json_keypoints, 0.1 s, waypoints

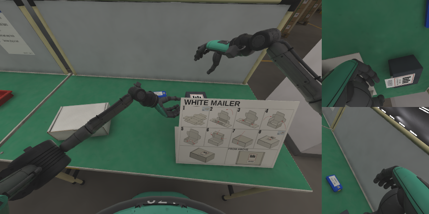R 598 -185 298, 28 19 -94, 77 54 34, 68, tips 15 5 124, 21 88 125, 4 89 125, -12 89 122, -28 91 109. L 511 -81 142, 38 -92 -9, 19 -2 98, 27, tips 15 -26 124, 21 -68 125, 4 -68 125, -12 -68 122, -28 -70 109. Base. Head 0 46. Camera 103 0 577, 66 0 -75, 0 -100 0
{"right": {"points": [564.0, -207.8, 410.6, 564.1, -208.8, 282.8, 631.9, -161.2, 312.8], "thumb": [14.7, 5.0, 124.3], "index": [20.8, 87.9, 125.4], "middle": [3.8, 88.5, 124.9], "ring": [-12.4, 88.7, 121.5], "little": [-27.8, 90.7, 108.7]}, "left": {"points": [465.3, 29.8, 152.5, 515.3, -81.1, 165.0, 506.5, -80.3, 118.7], "thumb": [15.0, -26.0, 124.1], "index": [20.9, -68.0, 125.1], "middle": [4.0, -68.2, 125.0], "ring": [-12.2, -68.2, 121.5], "little": [-27.8, -70.4, 109.0]}, "base": [0.0, 0.0, 0.000], "head": [0.001, 0.799]}

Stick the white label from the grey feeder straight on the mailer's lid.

{"right": {"points": [564.4, -208.9, 410.0, 564.7, -209.7, 282.3, 632.1, -162.3, 312.2], "thumb": [14.5, 5.2, 124.2], "index": [20.7, 88.0, 125.4], "middle": [3.5, 88.0, 124.9], "little": [-27.6, 89.9, 109.0]}, "left": {"points": [475.4, -20.1, 101.8, 524.9, -131.2, 115.2, 517.0, -130.2, 68.4], "thumb": [15.0, -25.7, 124.2], "index": [20.8, -68.0, 124.9], "middle": [3.9, -68.6, 125.1], "ring": [-12.3, -69.0, 121.5], "little": [-27.7, -70.5, 108.9]}, "base": [-0.6, 0.3, 0.001], "head": [0.003, 0.799]}
